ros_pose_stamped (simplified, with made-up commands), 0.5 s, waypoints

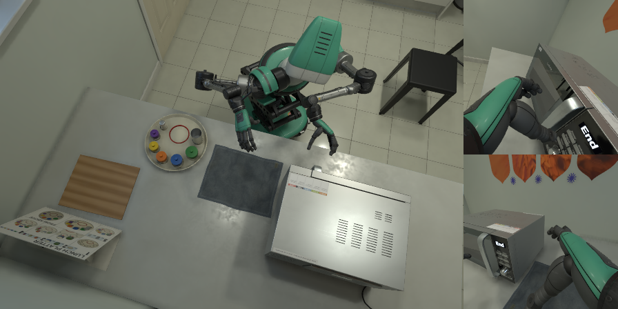R 414 -410 307, 59 37 -72, 75 -58 31, 96, tips 15 -36 107, 21 130 107, 4 130 108, -13 130 104, -30 124 84. L 588 -182 264, 62 -60 -50, -69 -72 0, 85, tips 15 5 124, 21 -93 125, 4 -98 125, -13 -99 122, -28 -99 105. Base. Camera 856 -769 1522, -32 17 -93, 47 88 0
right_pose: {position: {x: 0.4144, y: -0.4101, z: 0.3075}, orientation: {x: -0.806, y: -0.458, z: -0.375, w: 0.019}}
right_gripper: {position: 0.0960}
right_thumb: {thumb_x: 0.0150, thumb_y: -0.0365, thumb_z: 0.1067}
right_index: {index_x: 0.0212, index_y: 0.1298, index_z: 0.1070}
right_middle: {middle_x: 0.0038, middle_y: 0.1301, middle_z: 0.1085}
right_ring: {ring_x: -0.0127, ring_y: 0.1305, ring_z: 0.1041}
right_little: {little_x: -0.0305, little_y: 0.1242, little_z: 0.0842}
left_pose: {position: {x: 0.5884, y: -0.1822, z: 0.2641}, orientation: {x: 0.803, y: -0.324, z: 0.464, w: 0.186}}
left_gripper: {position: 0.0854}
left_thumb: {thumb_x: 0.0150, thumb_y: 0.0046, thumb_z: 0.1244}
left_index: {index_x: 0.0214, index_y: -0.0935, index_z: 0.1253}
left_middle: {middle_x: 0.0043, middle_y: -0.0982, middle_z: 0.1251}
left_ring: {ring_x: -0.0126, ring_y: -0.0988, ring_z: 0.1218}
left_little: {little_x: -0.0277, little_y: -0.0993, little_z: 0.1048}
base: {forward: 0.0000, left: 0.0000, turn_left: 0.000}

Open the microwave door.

right_pose: {position: {x: 0.4145, y: -0.4105, z: 0.3071}, orientation: {x: -0.806, y: -0.458, z: -0.375, w: 0.020}}
right_thumb: {thumb_x: 0.0150, thumb_y: -0.0365, thumb_z: 0.1066}
right_index: {index_x: 0.0215, index_y: 0.1295, index_z: 0.1072}
right_middle: {middle_x: 0.0037, middle_y: 0.1302, middle_z: 0.1084}
right_ring: {ring_x: -0.0127, ring_y: 0.1306, ring_z: 0.1040}
right_little: {little_x: -0.0310, little_y: 0.1253, little_z: 0.0837}
left_pose: {position: {x: 0.6380, y: -0.2274, z: 0.2251}, orientation: {x: 0.802, y: -0.319, z: 0.469, w: 0.186}}
left_gripper: {position: 0.0581}
left_thumb: {thumb_x: 0.0150, thumb_y: -0.0108, thumb_z: 0.1243}
left_index: {index_x: 0.0213, index_y: -0.0820, index_z: 0.1253}
left_middle: {middle_x: 0.0043, middle_y: -0.0821, middle_z: 0.1252}
left_ring: {ring_x: -0.0125, ring_y: -0.0836, ring_z: 0.1218}
left_little: {little_x: -0.0276, little_y: -0.0852, little_z: 0.1091}
